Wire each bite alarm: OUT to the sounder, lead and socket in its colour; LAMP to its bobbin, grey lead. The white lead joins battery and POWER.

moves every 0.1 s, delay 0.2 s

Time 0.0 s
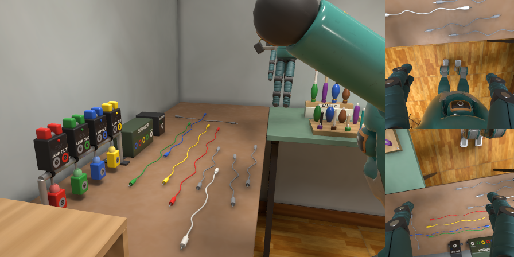C517 R579534531501600500461500408126t500425646i512574647m488574647e647498553 L558537439500600500538500592126t500575645i512426647m488426647e534492369

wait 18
R499501500t500501500i500499500m500499500 L499501499t500499500i500501500m500501500
R497509499t500509500i500491500m500491500 L495507496t500491500i500509500m500509500
R494516499t500512500i500488500m500488500 L491513493t500488500i500512500m500512500
R495513499t500511500i500489500m500489500 L493510494t500489500i500511500m500511500
R498505500t500508499i500490499m500490499 Lt500491500i500511500m500511500
Rt500507500i500489500m500489500 Lt500493500i500511500m500511500
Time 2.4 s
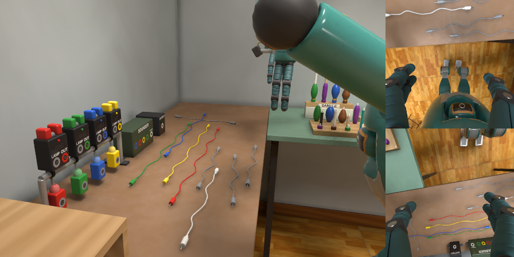C517 R577538531501600500461500408116t500433646i512566647m488566647e646498553 L557539437500600500538500592117t500568646i512434647m488434647e533494367

Rt500506500i500489500m500489500 Lt500494500i500511500m500511500
Rt500506500i500488500m500488500 Lt500494500i500511500m500511500
Rt500507500i500489497m500489497 Lt500494499i500511497m500511497
Rt500508500i500489493m500489493 Lt500493499i500511493m500511493
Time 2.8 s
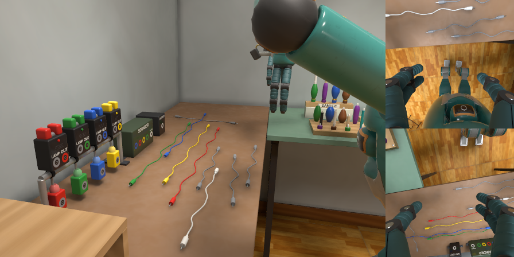C517 R577539531501600500461500408094t500442646i512553647m488553647e646499553 L556540437500600500538500592094t500558646i512447647m488447647e533495366

Rt500508500i500488487m500488487 L502501500500500499500t500492500i500512488m500512488
Rt500508497i500488486m500488486 L505502501501499496500t500491497i500512486m500512486
Rt500509494i500489490m500489490 L510503502501498493500t500491495i500511490m500511490
Rt500509490i500490495m500490495 L514504503502497491500t500491491i500511495m500511495e500501498
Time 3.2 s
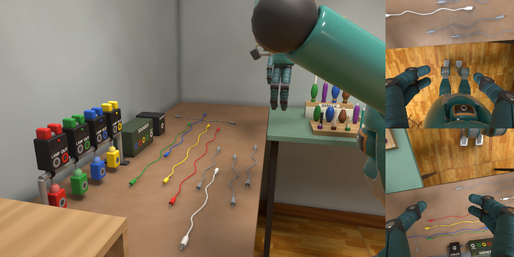C517 R577539531501600500461500408070t500450646i512538640m488538640e646499553 L556540437501600500538499592071t500550645i512461641m488461641e533495366

Rt500511488i500490499m500490499 L518505505502495488500t500489488i500510498m500510498e500501497
Rt500511489i500489500m500489500 L522504506503494484500t500489489i500511500m500511500e498505496
Rt500509493i500495500m500495500 L526502507503492481500t500491493i500505500m500505500e497507496
Rt500507497i500495500m500495500 L528499508503490479500t500493497i500505500m500505500e497507495
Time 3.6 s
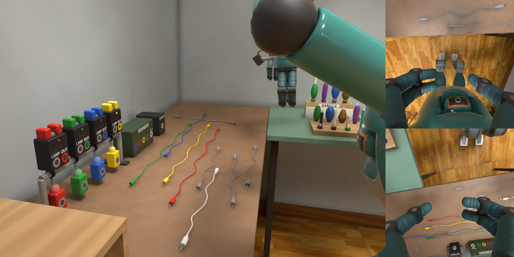C517 R577539531501600500461500408045t500463637i512525631m488525631e646499553 L562542438514599503533493594046t500537637i512475631m488475631e533496365

Rt500506499 L530496510502489476500t500494499e497508496
Rt500505500i500498500m500498500 L531492513502487473500t500495500e497508494
Rt500508500 L530487516502483471500t500492500e497510493
Rt500506500 L527482518500481469500t500494500e497510492
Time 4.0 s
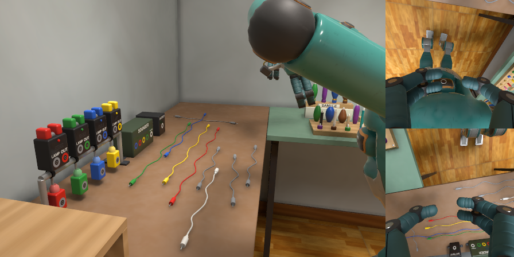C517 R577539531501600500461500408028t500473629i512518631m488518631e646498553 L575542442542590510516481597028t500527630i512481631m488481631e531499364

Rt500505500 L522478521499479466500t500495500e497511492
Rt500502499i500497499m500497499 L514473526497476464500t500498498i500503499m500503499e497511491
Rt500502500i500499500m500499500 L505470529495473463500t500498500i500501500m500501500e497512490
Rt500501500i500501500m500501500 L494470531493471462500t500499500i500499500m500499500e497514490
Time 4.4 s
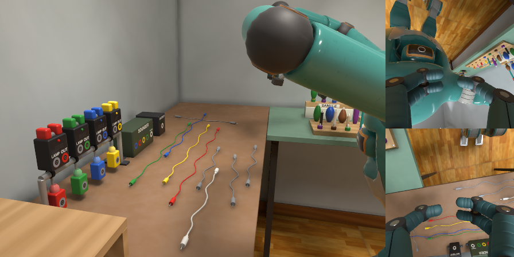C517 R577539531501600500461500408021t500480630i512518631m488518631e646499553 L587534450573563527480482596020t500520630i512482631m488482631e530503361

Ri500501500m500501500 L482472533491470460500i500499500m500499500e498512490
L468478535488468459500e498513489
L456487535485466458500e498514488
L445498532482465457500e499513490
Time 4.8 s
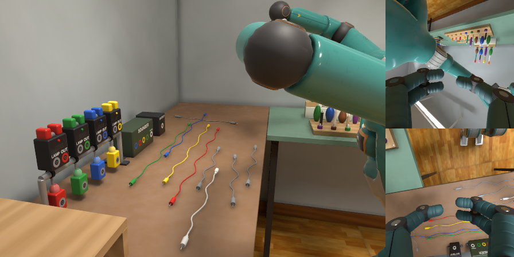C517 R577539531501600500461500408019t500481629i512517631m488517631e646499553 L585520464580524556440516579018t500519629i512483630m488483630e529507357

L438510527480465458500e499513488
L434522521478465458500e500510491
L435532513476465458500
L442539506475467460500
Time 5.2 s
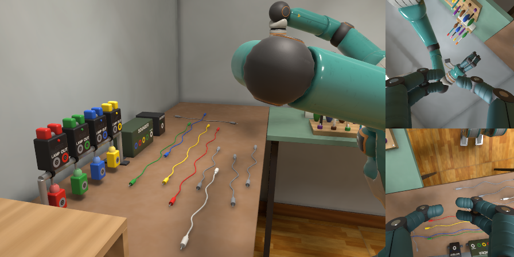C517 R577539531501600500461500408019t500481629i512517630m488517630e646499553 L562519479549502587438571533018t500518630i512483630m488483630e529513353

L451542498475468462500
L460544491475469464500e501498497
L469546483475470466500e501498499
L477549475474472468500e501497498
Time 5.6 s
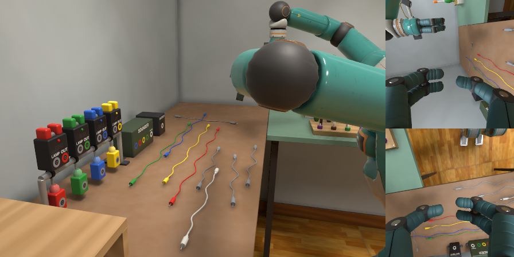C517 R577539531501600500461500408019t500481629i512517630m488517630e646499553 L536535482507520598487597481018t500518630i512483630m488483630e529513350

L485548468474473470500
L494545463474474472500
L500541459474475476500
L504535457474477480500
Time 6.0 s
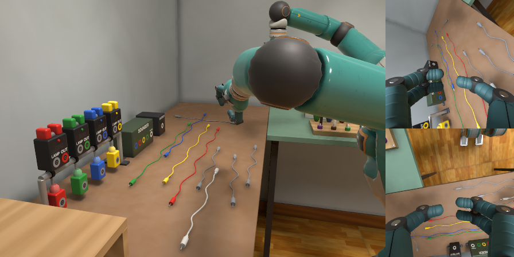C517 R577539531501600500461500408019t500481629i512517630m488517630e646498553 L525556471487557581545576454018t500518630i512483630m488483630e530512349

L506529456474480483500
L507522457476483486500
L506515459477486490500
L505510461478488493500e500497503
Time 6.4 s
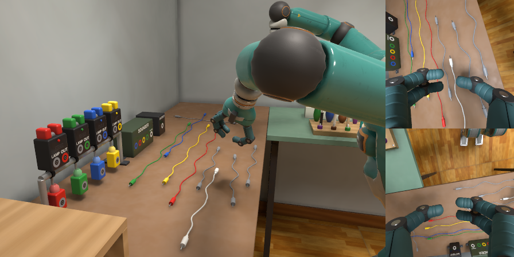C517 R577539531501600500461500408019t500481629i512517630m488517630e646498553 L527572452486586548580538454018t500518630i512483630m488483630e530509349

L505505465480490495500e500497504
L504502468482492496500e500497503
L504499471484493497500
L504498474486494497500
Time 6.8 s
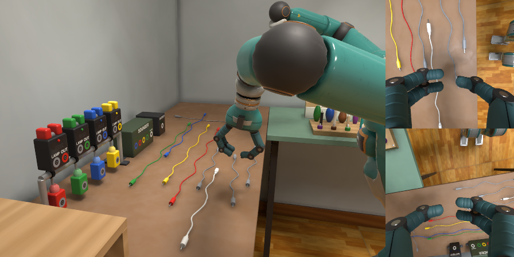C517 R577539531501600500461500408019t500481629i512517630m488517630e646499553 L529577434491598517591515462018t500518630i512483630m488483630e531508350

L503497477487495498500
L502497481489496498500
L503497486492497499500
L502498490494498499500
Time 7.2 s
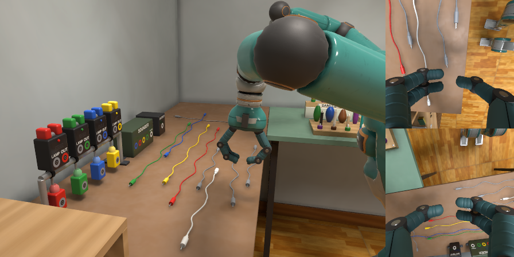C517 R577539531501600500461500408019t500481629i512517630m488517630e646499553 L531576422494600495595504469018t500518630i512483630m488483630e531506350

L501498493496499499500
L500499497498499500500
hold
hold
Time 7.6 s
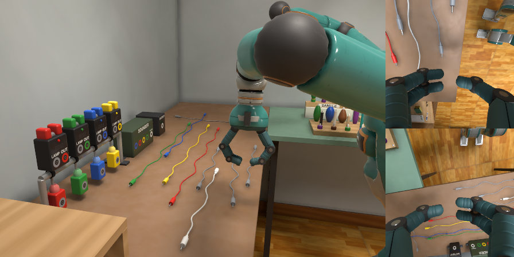C517 R577539531501600500461500408019t500481629i512517630m488517630e646499553 L532575417496599485596500472018t500518630i512483630m488483630e531505351

L500500500
R500501499
R500503497498498500500
R501505495496496499500
R502508492495495498500
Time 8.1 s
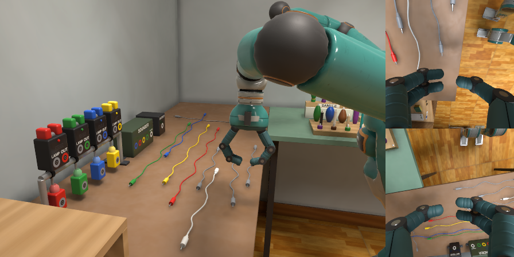C517 R577539530501600500461500408019t500481629i512517630m488517630e646499553 L532575416495599485596500472018t500518630i512483630m488483630e531505351

R502510489493494498500
R502512486490492498500
R503514483488490499500
R505516481486489499500e505504502
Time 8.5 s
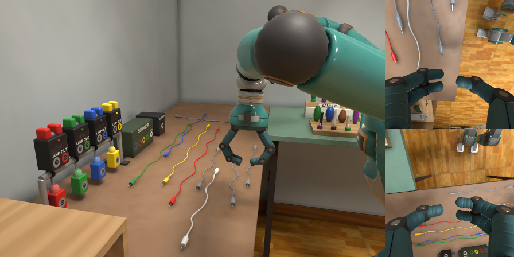C517 R578543526503600491469492405019t500481629i512517630m488517630e646500554 L532575416495599485596500472018t500518630i512483630m488483630e531505351

R505516478484489499500e504502501
R505515475482489500500
R506515472480489501500
R506514471478489502500
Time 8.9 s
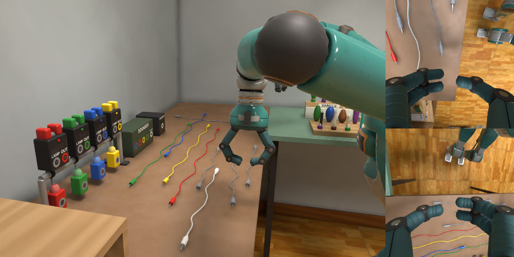C517 R580550517508595470484472405019t500481629i512517630m488517630e647501554 L532575416495599485596500472018t500518630i512483630m488483630e531505351

R505511470476490503500
R504509469475492504500
R503507470474495506500e506506502
R500504471473499508500
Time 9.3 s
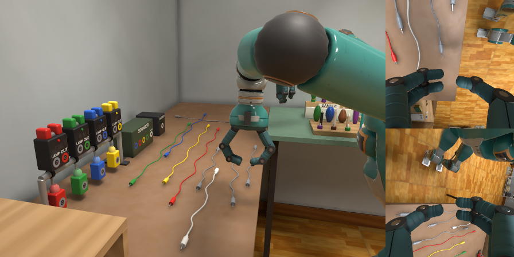C517 R582555503511581442499442419019t500481629i512517630m488517630e648505556 L532575416495599485596500472018t500518630i512483630m488483630e531505351

R494501472473504508500
R485499475476512505500
R474496479482521499500e503502501
R467494482487527491500e498497499
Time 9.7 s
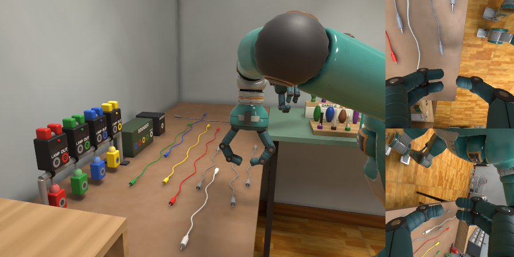C517 R580556490502554416506416446019t500481629i512517630m488517630e650509557 L532575416495599485596500472018t500518630i512483630m488483630e531505351

R464493485489529486500e494495498
R463495490489530483500e496495499
R463497496488531481500e494494498
R464500501487533480500e495495498
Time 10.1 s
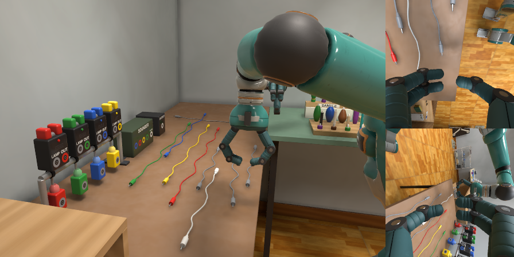C517 R565553483473539412476409467019t500481629i512517630m488517630e650509557 L531575416495599485596500473018t500518630i512483630m488483630e531505351

R466503505487534479500e496494498
R468505509486534479500e496493498
R470505514487534480500
R471505518488534483500
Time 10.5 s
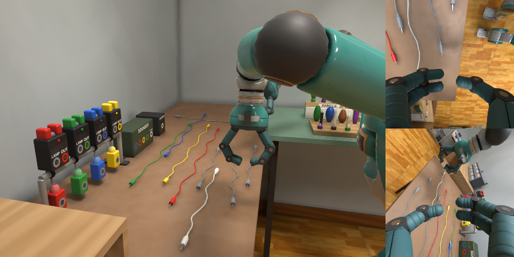C517 R550554484444536425442419504019t500481629i512517630m488517630e647506556 L532575416495599485596500472018t500518630i512483630m488483630e531505351

R472504521491533487500
R477507524493533488500
R482508527494532488500
R489511529495532487500
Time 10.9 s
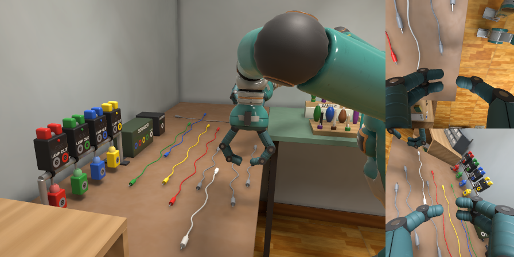C517 R537556493422541452438437547019t500481629i512517630m488517630e644503555 L532575416495599485596500472018t500518630i512483630m488483630e531505351

R497514531497532487500
R505516532499532487500
R512516532500532487500
R518516532501531487500
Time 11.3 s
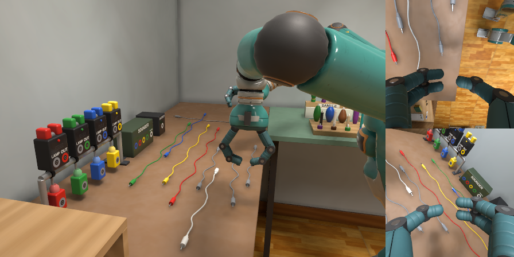C517 R534562507417555488457451576019t500481629i512517630m488517630e640499553 L531575416495599485596500472018t500518630i512483630m488483630e531505351

R525515531503530487500
R530512530506529486500
R527509527511521483500e486497496
R516506521514507481500e487507501
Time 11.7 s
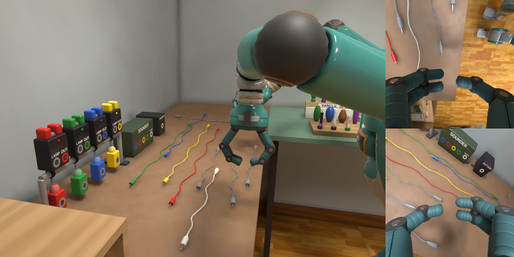C517 R544568521432569525486455588019t500481629i512517630m488517630e636496551 L532575416495599485596500472018t500518630i512483630m488483630e531505351

R506505513513495480500e488512503
R502505508510490481500e490514504
R502504506508488481500e492514504
R503504505506487482500e494514504
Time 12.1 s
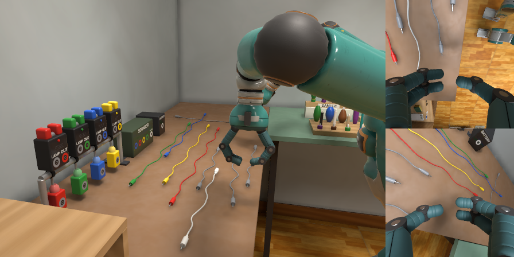C517 R550571529454578542478444580019t500481629i512517630m488517630e631498551 L531575416495599485596500473018t500518630i512483630m488483630e531505351

R505504503504487482500e495514504
R506504502502487482500e495514504
R506504501501487483500e495515504
R507504501500487484500e497513504
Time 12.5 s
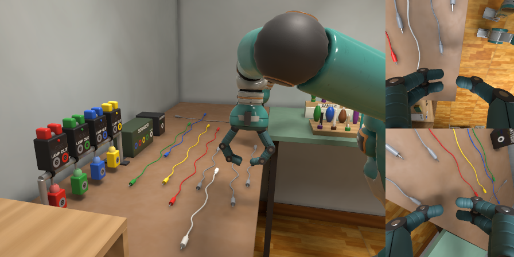C517 R553573531469586540449449569019t500481629i512517630m488517630e628504552 L532575416495599485596500472018t500518630i512483630m488483630e531505351

R508503500498487485500e498512503
R507502499497487486500e497511502
R507502499497488487500e498512503
R508501499496488488500e500510503
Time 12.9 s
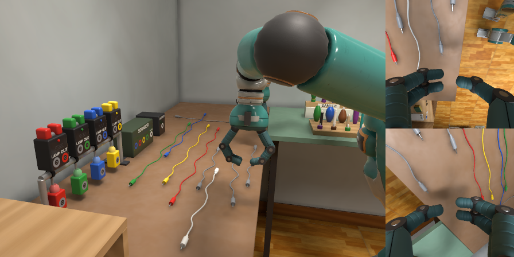C517 R556575531483593534426465558019t500481629i512517630m488517630e627510554 L532575416495599485596500472018t500518630i512483630m488483630e531505351

R508501499496488489500e501509503
R507500498496489491500e500508502
R506500498496490492500e500508502
R506500499496491493500e501507502
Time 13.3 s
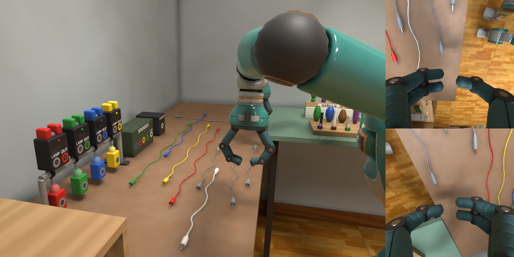C517 R560575530494596526412482545019t500481629i512517630m488517630e626514555 L532575416495599485596500472018t500518630i512483630m488483630e531505351

R505500499496492494500e500505501
R505500499496493495500e500506501
R504499499497494496500e500505501
R503500499497496496500e500504501
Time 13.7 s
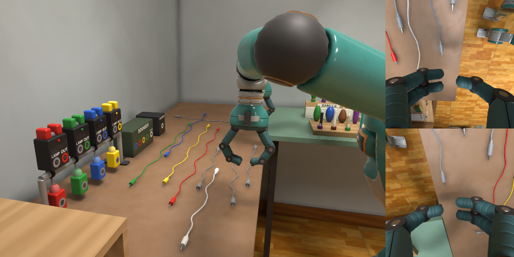C517 R562575529501598519406494534019t500481629i512517630m488517630e626517556 L532575416495599485596500472018t500518630i512483630m488483630e531505351

R502500499498497497500
R501500500499498498500
hold
R500500500
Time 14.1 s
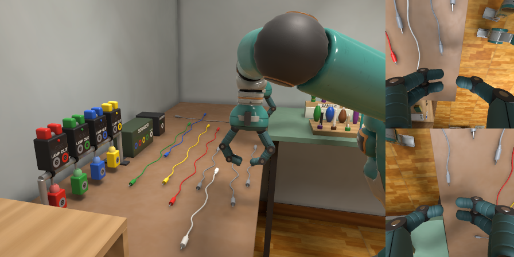C517 R564575529504599516404500528019t500481629i512517630m488517630e626519556 L531575416495599485596500472018t500518630i512483630m488483630e531505351

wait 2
R500508500 L505508515
R500516500 L509516531499500500500
R500522501 L511520541
R500523501 L512521543499500500500
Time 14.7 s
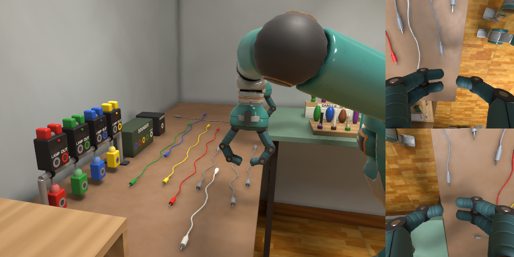C517 R564576528505599516404500528019t500481629i512517630m488517630e626519556 L532576418495599485596500473018t500518630i512483630m488483630e531505353

R500522499 L512521542499500500500
R500519499499499501500 L511520541
R500516500 L510518536499500500500e501509542
R500513500 L508514529
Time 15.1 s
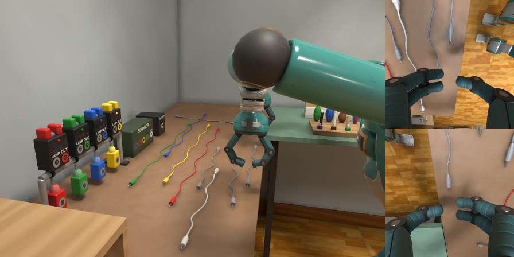C517 R564586529505599516404500528019t500481629i512517630m488517630e626523557 L537585436495598483596500472018t500518630i512483630m488483630e527510374

R500508500 L505508516
hold
hold
hold
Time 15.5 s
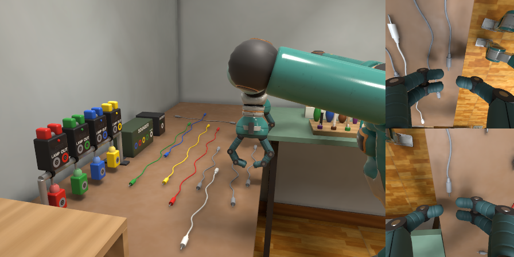C517 R564591528504599515404500527019t500481629i512517630m488517630e626525557 L541591448495598481596500472018t500518630i512483630m488483630e528513388

R499512495501501500500 L499511503500501500500
R498524491 L499522505
R498529490 L500526505500501500500
R498525493 L500522505
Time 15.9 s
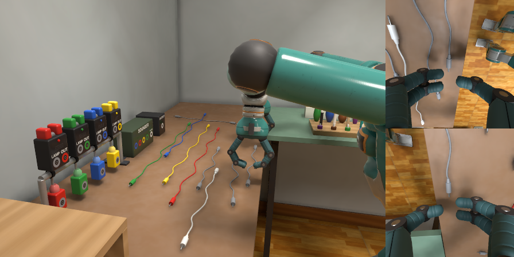C517 R564593528504599515404499528019t500481629i512517630m488517630e625526557 L541593449495598482596500472018t500518630i512483630m488483630e528514389

R499520496500500500500 L500517502501501500500
R499516498 L500513501
R499512499 L500511500
R500509500 L500508500
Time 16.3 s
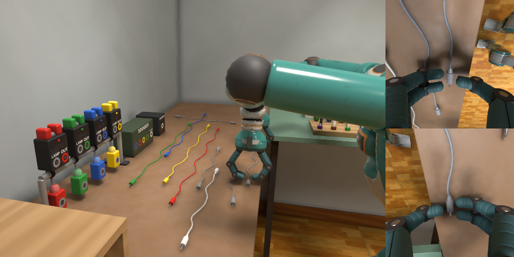C517 R563604525504599516404500528019t500481629i512517630m488517630e622531556 L541602450495598482596500471018t500518630i512483630m488483630e527520392

Ri500501502
R501507500500500499500i500502503 L500502500i500499501
L500502500
Rt500499502i500502504 Li500499502
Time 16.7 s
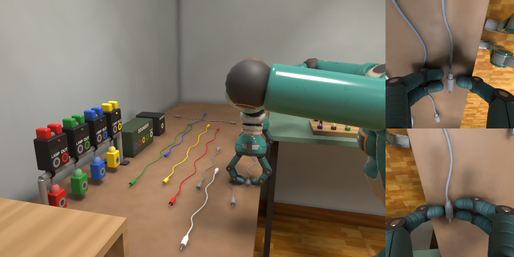C517 R563606524504599515404499528018t500482628i512516628m488517630e621533556 L541605450494598483596500470018t500518630i512483629m488483630e527522392

R501506499i500503504
R501504498i500503505
R502503497t500499503 L500502500499500500500i500498503
R502502496500499499500i500504505
Ri500504505
R501503498
Ri500504504 Li500497504
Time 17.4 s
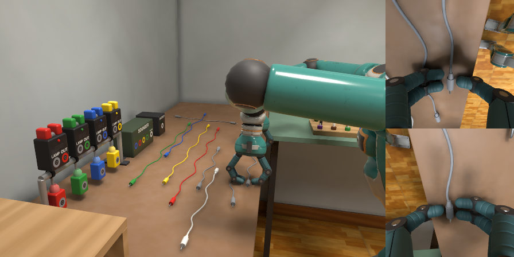C517 R563606524504599515404499528018t500482630i512517630m488517630e621532556 L541605450494598482596501470018t500518629i512484629m488483630e527522392

R501504498
Li500496504
Rt500504500i500497502m500496500 Lt500496500i500502503m500504500
Rt500505499i500495500m500495500 Lt500495500i500504501m500505500
Rt500505499 Lt500495500
Rt500504499i500495500m500495500 Lt500496500i500505501m500505500
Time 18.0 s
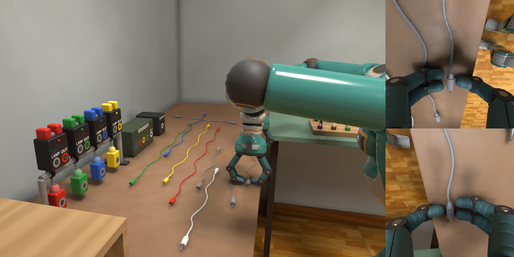C517 R563605523504599515404499528016t500483630i512516631m488516630e621532556 L540605450494598483596501470015t500517630i512484630m488484630e527522392

Rt500503500i500496501m500495500 Lt500497500i500504501m500505500
Rt500503500i500496501m500500501 Lt500499500i500504501m500505500
Rt500499500i500501501m500499500 Lt500501500i500499501m500501500
Rt500507495i500494498m500493496 Lt500493495i500505498m500506497
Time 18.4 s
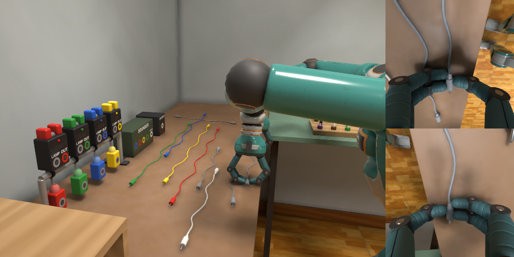C517 R563606523504599515404499528006t500487630i512511630m488511631e621533556 L540605451494598483596501470006t500513630i512489630m488489631e527522392

Rt500515489i500488493m500485491 Lt500484489i500512494m500513492
Rt500520484i500483490m500481488 Lt500479484i500517490m500517488
Rt500519486 L501501500m500517489
R501499499 L502494502t500480485m500518489
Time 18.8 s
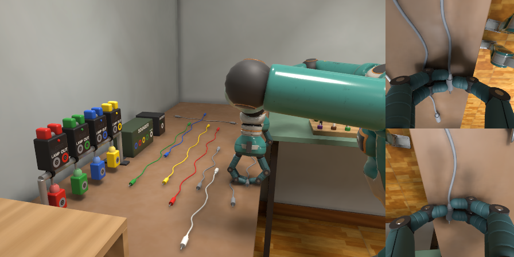C517 R563606523504599515404500528003t500489628i512509629m488510630e621533556 L540605451494598482596501470004t500511629i512491629m488490630e527522392

R501495498t500519486i500485492e500500500 L502485505500501500500e503489503
R500492497i500486492m500483490e498496499 L500478508500505500500t500483488i500513493m500516491e502485504
R499490497t500516489i500488494m500486492 L498478509500510500500t500485490i500511494m500514492e503488502
R499488496500499500500t500515490i500489494 L497484507500515499500e502492501
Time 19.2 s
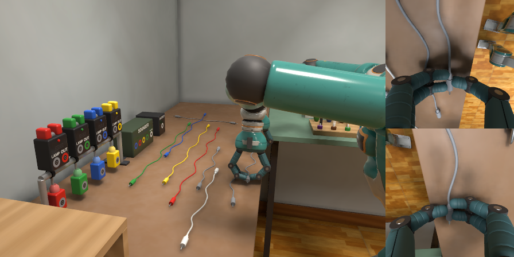C517 R563605523505599515404500528003t500489629i512508629m488510630e621533556 L541601452494598483595501469003t500511629i512492629m488490630e527520393

R498485495500498500500m500486492 L495490506501518500500
R497486493500496500500 L494495505501518500500
R495486491500493500500 L493496505501518500500
R495488491500491500500 L493496504500519500500
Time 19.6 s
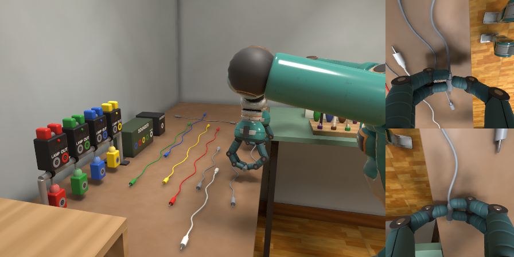C517 R562599521504599516403500526003t500489629i512508629m488510630e620530555 L539595455491598485586500449003t500511629i512491629m488490631e528516394

R495490492500491500500 L493495504500519500500
R495492493500491500500 L493495505501518500500
R496493493500491499500 L493495505501518499500
R496493493500492499500 L494496504501518499500e500498498
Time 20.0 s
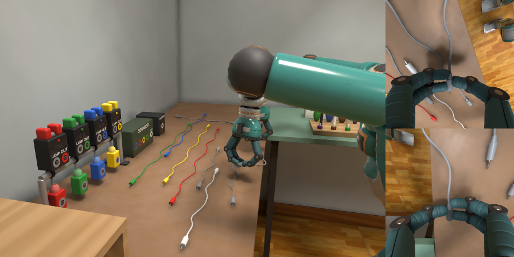C517 R560594517502599516401500513003t500489629i512508629m488510630e617529554 L536593457488599488569500427003t500511629i512491629m488490631e528516393

R495493493500492500500 L494496504500518500500e500497497
R495493493500491500500 L494496505500519500500e500498498
R496493494500491500500 L493495505501519500500e500498498
R495493494500491500500 L493495505501518500500
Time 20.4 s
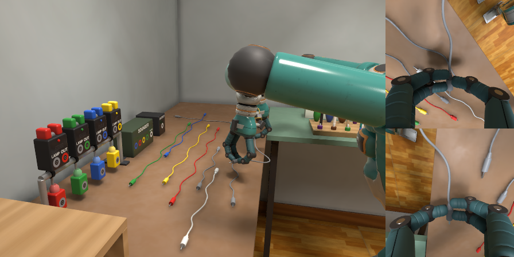C517 R558591514501599516400501501003t500489629i512508629m488510630e615528553 L533592459486599492547499411003t500511629i512491629m488490631e528516392

R496494493500491500500 L494496504500518500500
R495493493500491500500 L493496504500518499500
R496493493500491500500 L493496504500518499500
R496493493500492500500 L493495505500518500500
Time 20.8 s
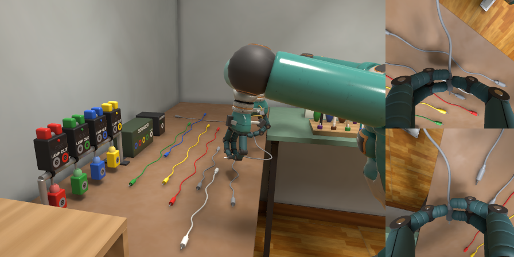C517 R556589511499599516401501487003t500489629i512508629m488510630e613527552 L531590461486599497521500402003t500511629i512491629m488490631e528515391

R496493493500492500500 L493495505500519500500
R495493494500491500500 L493496505500519500500
R495494494500491500500 L493496504500518500500e500497497
R495494493500491500500 L494495504500518500500
